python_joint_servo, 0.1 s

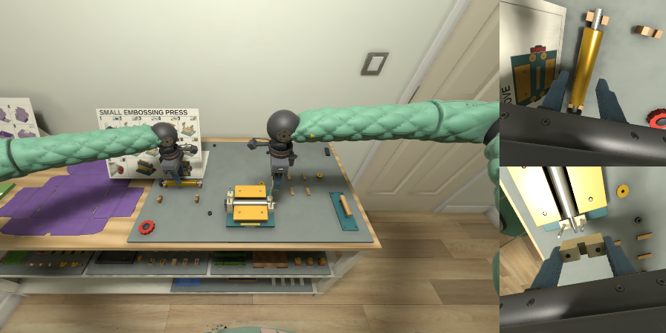R joints 89 43 -97 128 -96 84 -2, 579 -88 172, 0 0 -100, 100 -5 0, 58. L joints 78 59 -94 115 77 -79 -33, 678 291 72, 0 0 -100, -100 1 0, 41. Torso joints 703. Base. Camera 145 2 665, 71 0 -71, 0 -100 0
right.servo_j([1.547, 0.742, -1.695, 2.231, -1.683, 1.471, -0.030])
right.gripper.move(0.058)
left.servo_j([1.360, 1.022, -1.645, 2.008, 1.350, -1.384, -0.573])
left.gripper.move(0.041)
torso.move(0.703)
base.move(0.000, 0.000, 0.000)

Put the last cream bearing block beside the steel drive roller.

right.servo_j([1.535, 0.720, -1.699, 2.254, -1.695, 1.473, -0.024])
right.gripper.move(0.043)
left.servo_j([1.360, 1.021, -1.644, 2.008, 1.350, -1.384, -0.572])
